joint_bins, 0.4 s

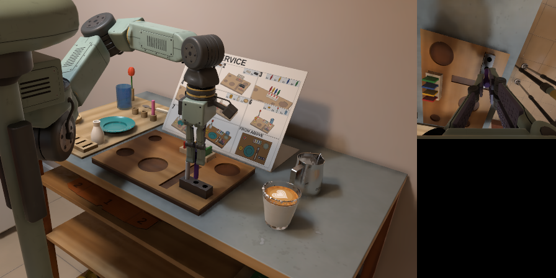R joints -32 111 70 129 61 92 -26, 485 -213 117, 0 0 -100, -97 -26 0, 9. Torso joints 577. Base. Camera -167 -689 546, 74 51 -43, 59 -81 6

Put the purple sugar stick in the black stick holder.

125 125 129 132 132 124 128 16 128 128 128 128
